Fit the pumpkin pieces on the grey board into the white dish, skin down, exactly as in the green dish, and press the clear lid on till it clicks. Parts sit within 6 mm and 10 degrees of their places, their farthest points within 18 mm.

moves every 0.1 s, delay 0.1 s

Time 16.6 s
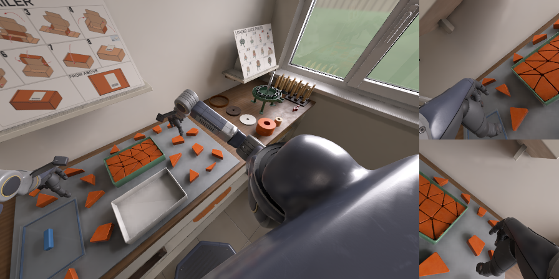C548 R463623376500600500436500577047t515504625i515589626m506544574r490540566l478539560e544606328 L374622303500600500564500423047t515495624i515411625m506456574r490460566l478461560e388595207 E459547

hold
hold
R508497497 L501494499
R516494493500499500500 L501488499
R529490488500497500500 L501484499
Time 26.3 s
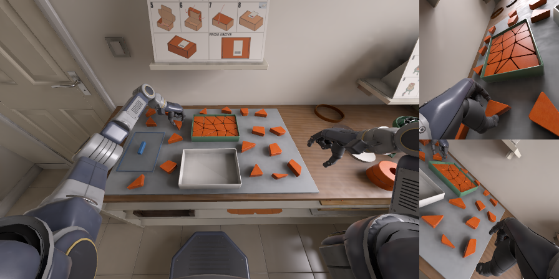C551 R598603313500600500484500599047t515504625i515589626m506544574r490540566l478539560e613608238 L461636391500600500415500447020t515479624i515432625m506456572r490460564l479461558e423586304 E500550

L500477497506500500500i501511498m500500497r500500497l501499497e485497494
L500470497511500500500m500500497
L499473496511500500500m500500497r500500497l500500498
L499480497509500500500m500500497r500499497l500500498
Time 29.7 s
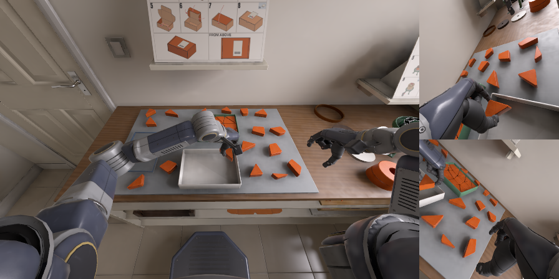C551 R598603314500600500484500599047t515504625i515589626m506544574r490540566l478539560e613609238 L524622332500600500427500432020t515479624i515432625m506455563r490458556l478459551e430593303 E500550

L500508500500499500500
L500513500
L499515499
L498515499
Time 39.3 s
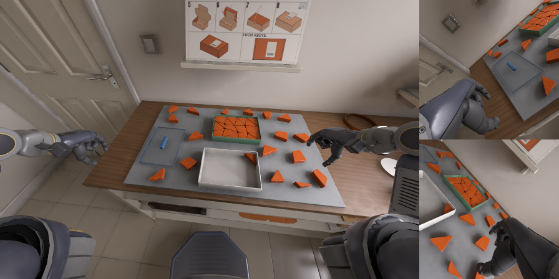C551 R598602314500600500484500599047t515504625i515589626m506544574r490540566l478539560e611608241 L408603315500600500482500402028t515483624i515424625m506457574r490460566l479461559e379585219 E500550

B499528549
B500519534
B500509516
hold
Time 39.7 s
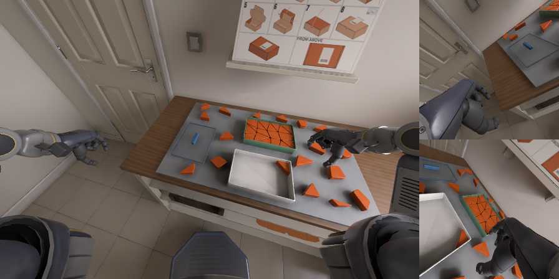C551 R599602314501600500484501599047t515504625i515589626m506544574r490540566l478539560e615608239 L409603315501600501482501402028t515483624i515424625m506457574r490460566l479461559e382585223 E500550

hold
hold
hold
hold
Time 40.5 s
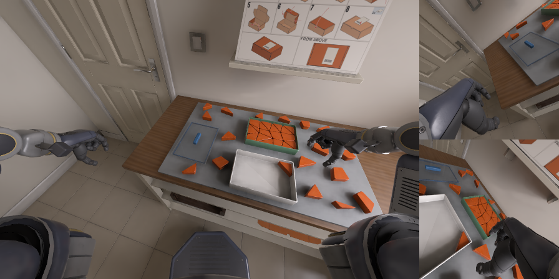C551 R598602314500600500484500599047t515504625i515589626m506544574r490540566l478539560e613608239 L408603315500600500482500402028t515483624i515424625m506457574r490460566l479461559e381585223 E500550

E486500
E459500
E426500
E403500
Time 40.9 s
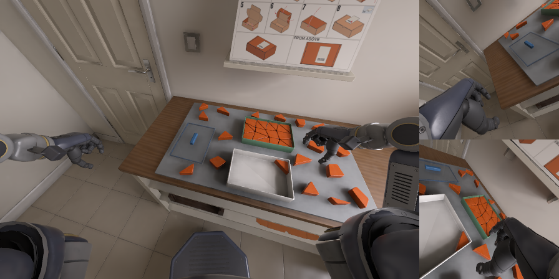C551 R589602323500600500474500597047t515504625i515589626m506544574r490540566l478539560e612608249 L400603306500600500491500400028t515483624i515424625m506457574r490460566l479461559e382585211 E494550

E398500
E413500
E445500
hold
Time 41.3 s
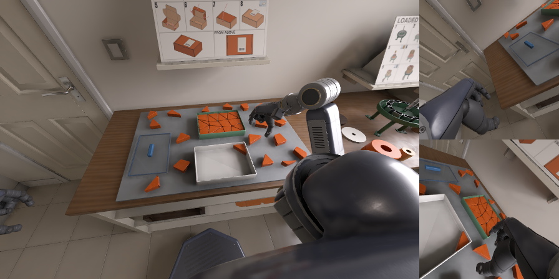C551 R544602349501600500438500579047t515504625i515589626m506544574r490540566l478539560e594608291 L377603259500600500532500405028t515483624i515424625m506457574r490460566l479461559e398585165 E471550

hold
hold
hold
hold
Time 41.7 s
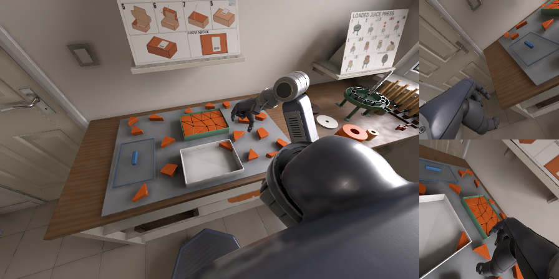C551 R537602351501600500434500575047t515504625i515589626m506544574r490540566l478539560e590608296 L376603251500600500537500407028t515483624i515424625m506457574r490460566l479461559e402585159 E467550

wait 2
Re511491496
Re522481492
Re525476490
Re524473490
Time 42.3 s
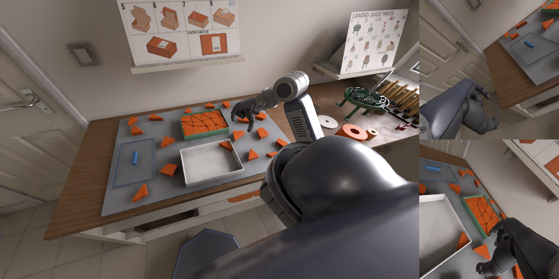C551 R537602351501600500434501575047t515504625i515589626m506544574r490540566l478539560e597601293 L376603251500600500537500407028t515483624i515424625m506457574r490460566l479461559e402585159 E467550

Re523471490
Re517476492
hold
hold
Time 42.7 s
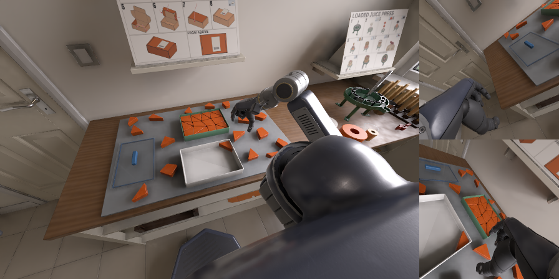C551 R537602351501600500434501575047t515504625i515589626m506544574r490540566l478539560e604592290 L376603251500600500537500407028t515483624i515424625m506457574r490460566l479461559e401585159 E467550

hold
hold
R498501506499502501500t500501500
R494504515498504502500t501508500i501494500m500500499r500500499l501500499
R489508528497507504500t500502500i500499500m501500500r500501500l501500500
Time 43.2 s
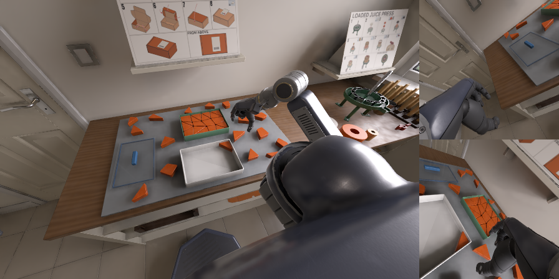C550 R536603354499600499435501576047t515505625i515589626m506544574r490540566l478539560e603592293 L376603251500600500537500407028t515483624i515424625m506457574r490460566l479461559e401586159 E467550

R486511538497510505500t500509500i500492500m500500498r500500498l501500498e488499524
R484513545497511506500t500496500i500503500m500500501r500500501l500500501e485498527
R483513547496512507500e481500528
R482513547496513507500l500500501e479501528
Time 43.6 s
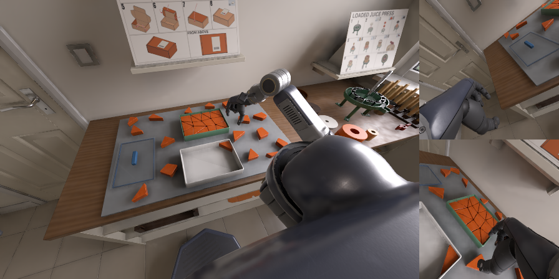C551 R529608371491599494447501585041t515509625i515586626m506544574r490540565l479539559e596592304 L376603251500600500537500407028t515483624i515424625m506457574r490460566l479461559e402585159 E467550

R482513547497513507500e478500527
R483513548498512507500e476500525
R483513548499512508500e475500523
R483512546500513509500
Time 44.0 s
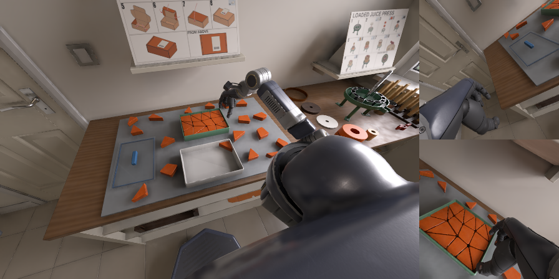C551 R522613389480598491461501592046t516505625i515589626m506544574r490540566l479539560e589592313 L376603251500600500537500407028t515483624i515424625m506457574r490460566l479461559e402585158 E467550

R483510545502513509500
R483509545505512510500
R484509544507512511500e477506511
R485509541506511510500e477502512
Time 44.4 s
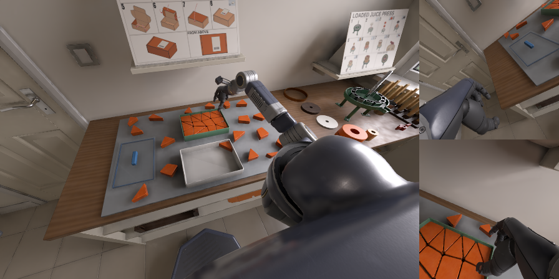C551 R513619412464593499481494598046t516505625i515589626m506544575r490540566l479539560e575593323 L376603251500600500537500407028t515483624i515424625m506457574r490460566l479461559e402586158 E467550

R486509539504510508500e474498514
R487510534499509505500
R490511528493507503500
R493508520492505501500
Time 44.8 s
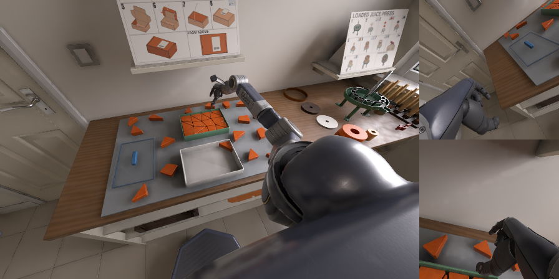C551 R507624428455589505495492600046t516505625i515589626m506544575r490540566l479539560e562590330 L376603251500600500537500407028t515483624i515424625m506457574r490460566l479461559e402585158 E467550

R496505511494504500500
R499501504
hold
R501499499
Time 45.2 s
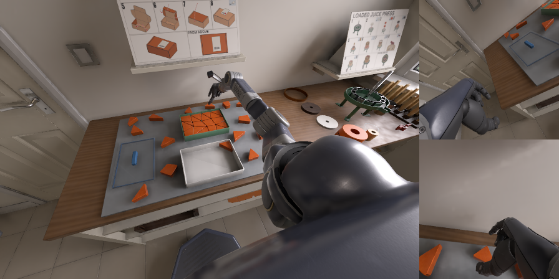C551 R505626433455589500499500600046t516505625i515589626m506544575r490540566l479539560e557586333 L376603251500600500537500407028t515483624i515424625m506457574r490460566l479461559e402585158 E467550

hold
hold
hold
hold
R500506498t500503500i500498500
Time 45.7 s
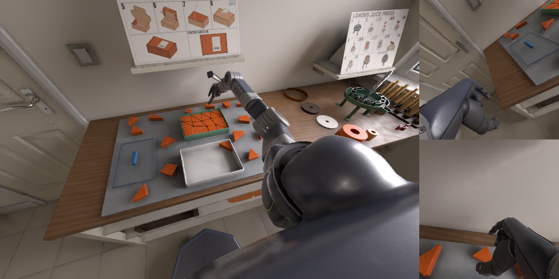C551 R505626433455589500500500600046t516505625i515589626m506544575r490540566l479539560e557586333 L376603251500600500537500407028t515483624i515424625m506457574r490460566l479461559e402585158 E467550

R500513497
R501518497t500504500i500498500
R501519498i500497500
R500515498t500503500
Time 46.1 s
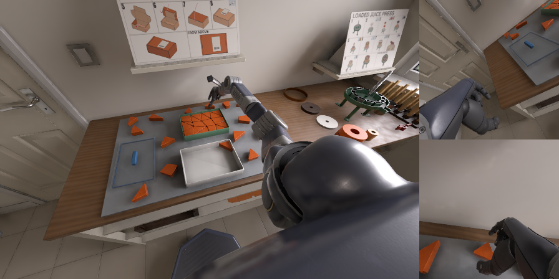C551 R505633432455589500499500600042t516508625i515586626m506544575r490540566l479539560e556590332 L376603251500600500537500407028t515483624i515424625m506457574r490460566l479461559e402585158 E467550

R500509498t500503500
R501503499i500497500
Rt500503500
Rt500503500i500497500
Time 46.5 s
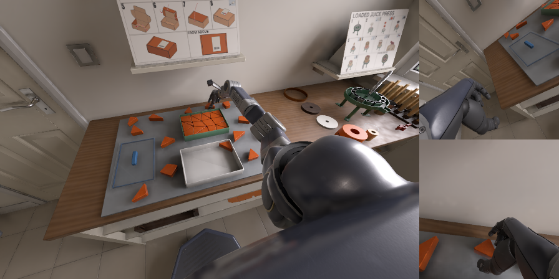C551 R505636432455589500500500600036t515512625i515582626m506544575r490540566l479539560e555591332 L376603251500600500537500407028t515483624i515424625m506457574r490460566l479461559e402585158 E467550

R501499499t500503500i500496500
Rt500503500
Rt500503500i500495500
Rt500504500i500495500
Rt500504500i500494500
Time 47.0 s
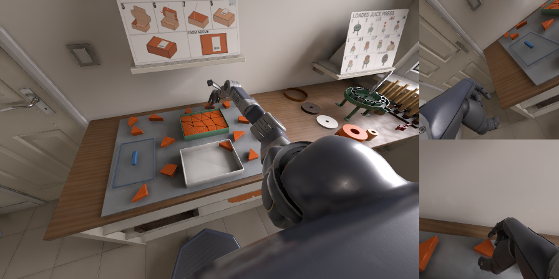C551 R505636432455589500500500600030t515515625i515578626m506544575r490540566l479539560e556591332 L376603251500600500537500407028t515483624i515424625m506457574r490460566l479461559e402585158 E467550

Rt500504500i500493500
Rt500504500i500493500
Rt500505500i500493500
Rt500500499i500497499
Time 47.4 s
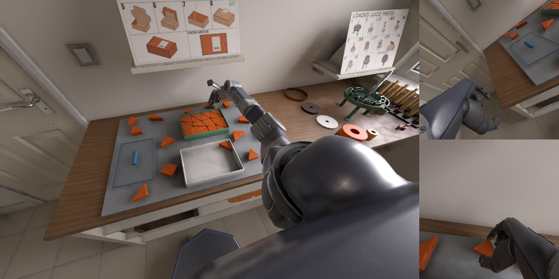C551 R505636432455589500500500600023t515519625i515571626m506544575r490540566l479539560e556591332 L376603251500600500537500407028t515483624i515424625m506457574r490460566l479461559e402585158 E467550

R500494499t500505499i500494498m500500499r500500499l500500499
R500488499t500510498i501490497m500500497r500500497l500500497
R501478499503500501500t500513498i501488497l501500497
R501471498505500502500t501513498m500500497r500500497e514496498
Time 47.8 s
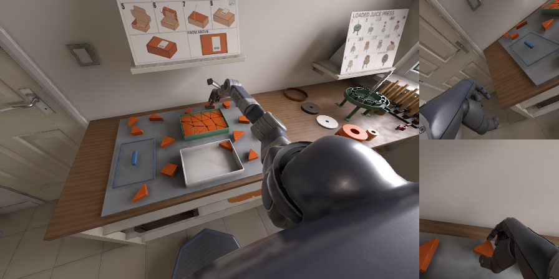C551 R505634432455589500499500600022t515519624i515568625m506544573r490540565l479539559e556590332 L376603251500600500537500407028t515483624i515424625m506457574r490460566l479461559e402585158 E467550

R501472498505500502500m500500497r500500497l501501497
R501478498505500501500m500500497
R501489498m500500497r500500497l500500498
R500497499m500500497r500500497l500500498
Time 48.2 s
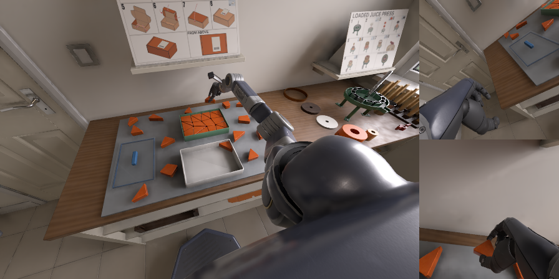C551 R505622432453588507500491600021t515520624i515568625m506544569r490540561l479540555e562589331 L376603251500600500537500407028t515483624i515424625m506457574r490460566l479461559e402586158 E467550

R500499499500500501500
Rm500500497r500501497l500501498
R501499499
R501499498m500500497l500501498
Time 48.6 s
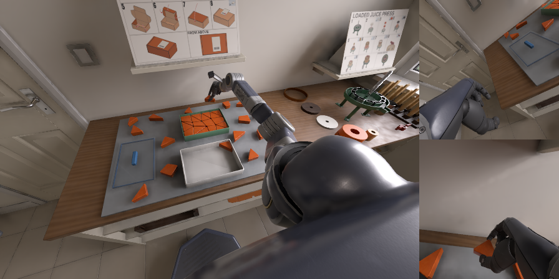C551 R505622432453588507500492600021t515520624i515568625m507544566r490540558l479540553e562589330 L376603251500600500537500407028t515483624i515424625m506457574r490460566l479461559e402586158 E467550

R501499494502501500500
R501498486503503501500m500501498r499501499l500501499
R501497472503505501500
R501498458502508501500
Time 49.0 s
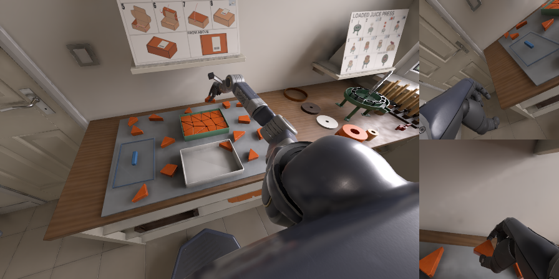C551 R505622429452587510502489599021t515520624i515568625m507544563r490541557l478541551e565592328 L376603251500600500537500407028t515483624i515424625m506457574r490460566l479461559e402586158 E467550

R501498449499510500500r500502499e524522475
R501498444496511499500e518519477
R501499443494511499500e512519478
R501500443494512500500e507519479
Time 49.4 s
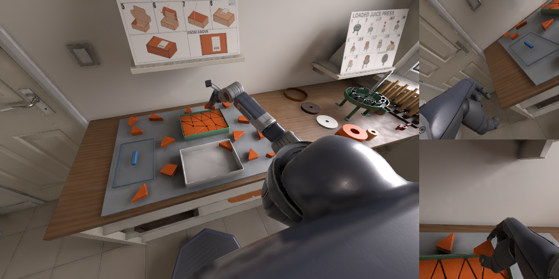C551 R505621406455588517518490598021t515520624i515568625m507545563r490543556l478542551e576604315 L376603251500600500537500407028t515483624i515424625m506457574r490460566l479461559e402585158 E467550

R502500443495512500500e504519479
R502500442496511500500e501519479
R502500442497511499500e498519480
R501501442497511499500e495518482
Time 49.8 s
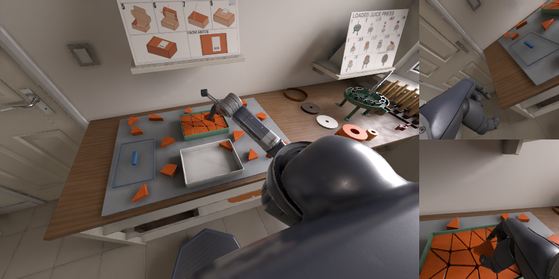C551 R506621382457588520535496593021t515520624i515568625m507545563r490543556l478542551e577613305 L376603251500600500537500407028t515483624i515424625m506457574r490460566l479461559e402585158 E467550

R501501443497512500500e493517483
R502501443497512500500e491515485
R502502445498511500500e489514487
R502503449498510500500e488513489
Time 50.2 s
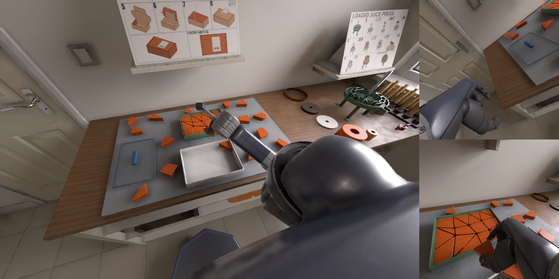C551 R506621360460588525550498587021t515520624i515568625m507545563r490543556l478542551e574619299 L376603251500600500537500407028t515483624i515424625m506457574r490460566l479461559e402585159 E467550

R501503461498507499500e489509493
R501503474498504499500e492504496
R501502487498502499500
hold
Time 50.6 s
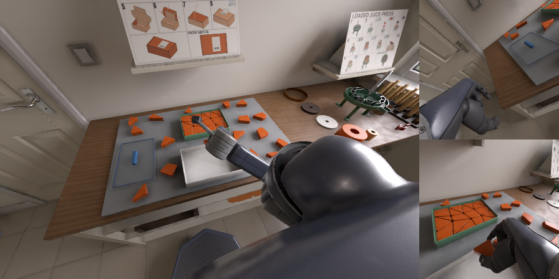C550 R506621343463589528560500580021t515520624i515568625m507545563r490543556l478542551e570623295 L376603251500600500537500407028t515483624i515424625m506457574r490460566l479461559e402585159 E467550

hold
hold
hold
hold
hold
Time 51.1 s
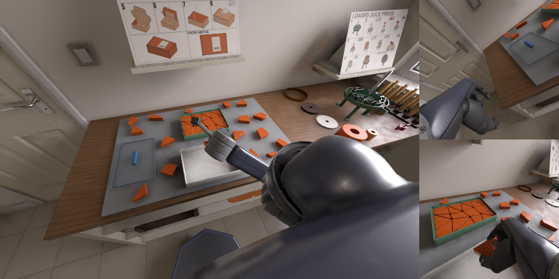C551 R506622342464589527560500580021t515520624i515568625m507545563r490543556l478542551e570623295 L376603251500600500537500407028t515483624i515424625m506457574r490460566l479461559e402585159 E467550

hold
R501500500
R501501500
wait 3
R502504499
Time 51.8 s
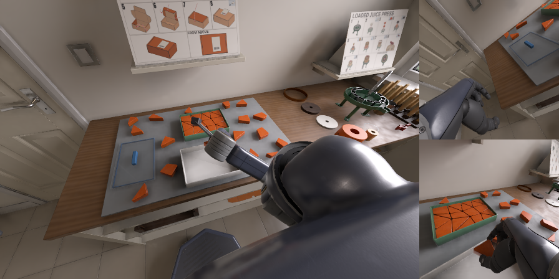C551 R506622343464589527560500580021t515520624i515568625m507545563r490543556l478542551e570623295 L376603251500600500537500407028t515483624i515424625m506457574r490460566l479461559e402585159 E467550

R502508499500501500500
R503512499
R502515499
R502516500
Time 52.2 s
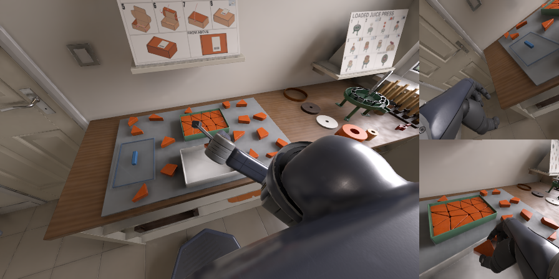C551 R507626342464589527561500580021t515520624i515568625m507545563r490543556l478542551e571624292 L376603251500600500537500407028t515483624i515424625m506457574r490460566l479461559e402585159 E467550

R501514500
R501512499
R501511499
R501509500
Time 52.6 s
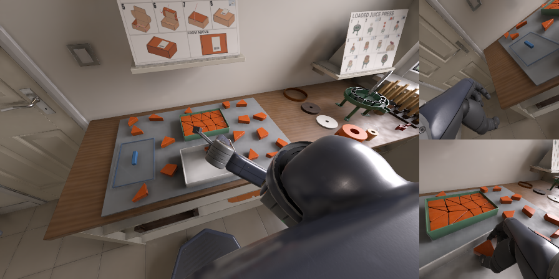C551 R507633342464589527561500580021t515520624i515568625m507545563r490543556l478542551e575624286 L376603251500600500537500407028t515483624i515424625m506457574r490460566l479461559e402585159 E467550

R501506500
R501503499
hold
Rt500512498i502489498
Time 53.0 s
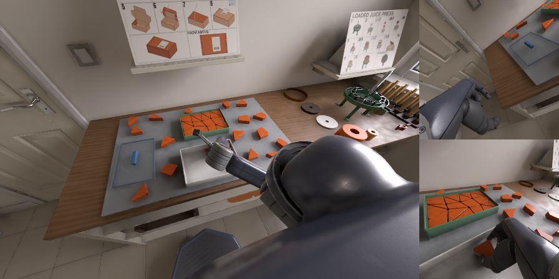C551 R507635342464589527561500580021t515520624i515568625m507545563r490543556l478542551e576624285 L376603251500600500537500407028t515483624i515424625m506457574r490460566l479461559e402585159 E467550

hold
Rt499509498i501492498
Rt500503499i500497499
Rt500499500i499500500
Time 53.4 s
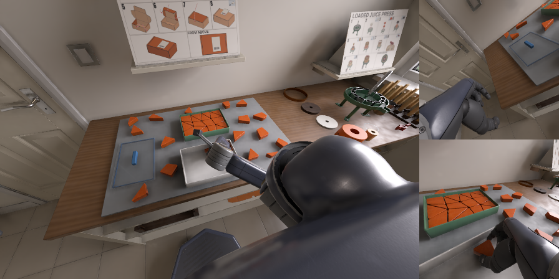C551 R507635342464589527561500580022t515520624i515569625m507545563r490543556l478542551e576624286 L376603251500600500537500407028t515483624i515424625m506457574r490460566l479461559e402585159 E467550

Rt501498500i500502500
Rt500497500i500503500
Rt500496500i500504500
Ri500506500m500499505r500498504l500498504
Rt500499500m500499506l500499503
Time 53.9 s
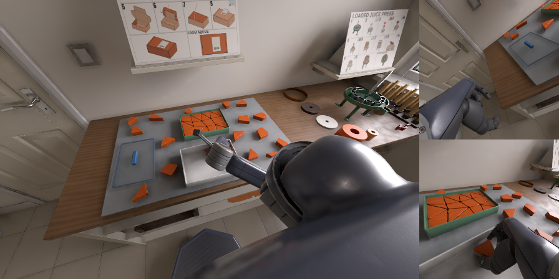C551 R507635342464589527561500580028t515516624i514573625m507545563r490543556l478542551e576624285 L376603251500600500537500407028t515483624i515424625m506457574r490460566l479461559e402585159 E467550

Rm500500506r500498507l501498506
Rt500501500m500500506r500500504l501500503
R501499500501500500500m500500505r500500502l500500503
R501499499503500498500m500500504r500500502l500500502
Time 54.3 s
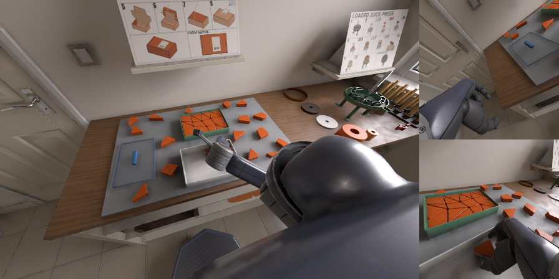C551 R507635342464589527561500580030t515516624i515577625m507544570r490541562l479540556e576624285 L376603251500600500537500407028t515483624i515424625m506457574r490460566l479461559e402585159 E467550

R500498498507500496500
R499497496511500493500r500500502
R499496495513500490500r500500502l500500501
R498497495514500489500e495495518
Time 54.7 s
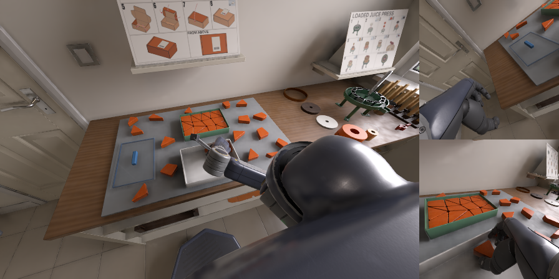C551 R507634342470588536560488579029t515516624i515577625m507544574r490541564l478540558e576623288 L376603251500600500537500407028t515483624i515424625m506457574r490460566l479461559e402585159 E467550

R498497496515500489500r500499501e494496517
R500497497514500490500l501499501e494500507
R501498498512501491500e495503498
R505499503508500494500
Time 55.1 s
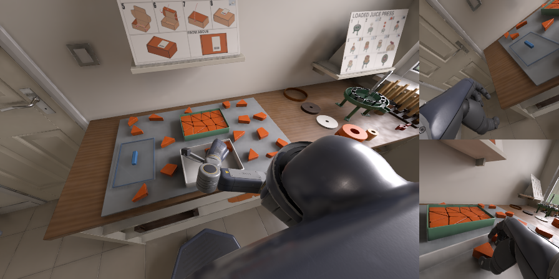C551 R506632341486581556555459573029t515516624i515577625m507544574r490540566l479539559e574622293 L376603251500600500537500407028t515483624i515424625m506457574r490460566l479461559e402585159 E467550

R508499507504500497500
R510499510
R509500509
R507500506
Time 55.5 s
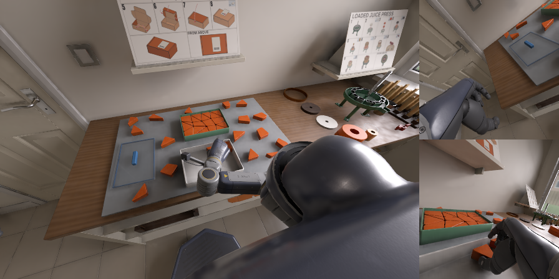C550 R509632344490579561554453570029t515516624i515577625m507544574r490540566l479539560e576620294 L376603251500600500537500407028t515483624i515424625m506457574r490460566l479461559e402586159 E467550

R504499503
R502499502
hold
R500497499
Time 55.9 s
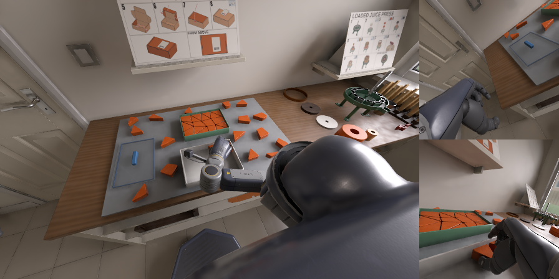C551 R511632346490579561554453570029t515516624i515577625m507544574r490540566l479539560e578619294 L376603251500600500537500407028t515483624i515424625m506457574r490460566l479461559e402586159 E467550

R499493497e497504497
R498485495e492509492
R497479495e487514486
R497479495e485516483
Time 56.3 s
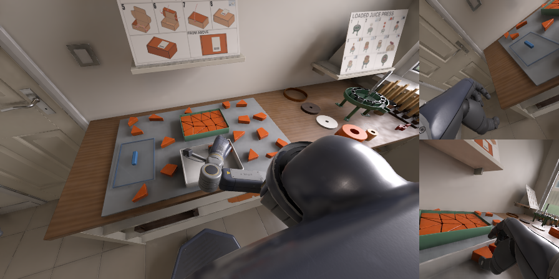C551 R510627345490579561554453570029t515516624i515577625m507544574r490540566l479539560e575623290 L376603251500600500537500407028t515483624i515424625m506457574r490460566l479461559e402586159 E467550

R499483496e486514483
R500490498e492508490
Re498502497
hold
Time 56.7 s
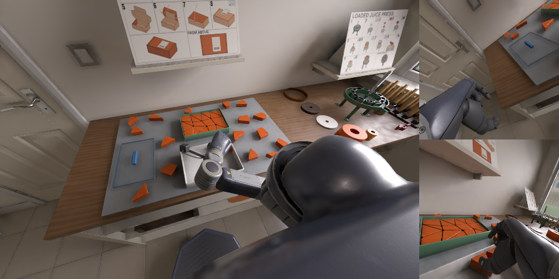C550 R509621344490579561554453570029t515516624i515577625m507544574r490540566l479539560e571626286 L376603251500600500537500407028t515483624i515424625m506457574r490460566l479461559e402585159 E467550

hold
hold
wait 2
R502499502499498500500
R502497505498496500500
